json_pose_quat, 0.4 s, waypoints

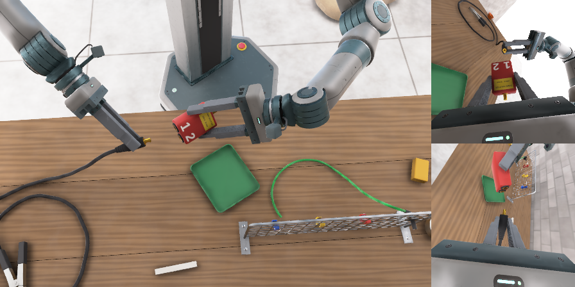R 366 -536 157, 79 19 -58, 61 -35 71, 23. L 414 -388 154, -61 -69 -39, -56 4 83, 60. Camera 742 -583 922, -31 23 -92, 61 79 -1
{"right": {"position": [0.366, -0.536, 0.157], "rotation": [0.184, 0.708, 0.538, 0.419], "gripper": 0.023}, "left": {"position": [0.414, -0.388, 0.154], "rotation": [0.549, 0.690, -0.466, -0.073], "gripper": 0.060}}

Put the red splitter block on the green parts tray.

{"right": {"position": [0.376, -0.555, 0.111], "rotation": [0.065, 0.851, 0.424, 0.303], "gripper": 0.013}, "left": {"position": [0.460, -0.388, 0.123], "rotation": [0.438, 0.675, -0.585, 0.095], "gripper": 0.050}}
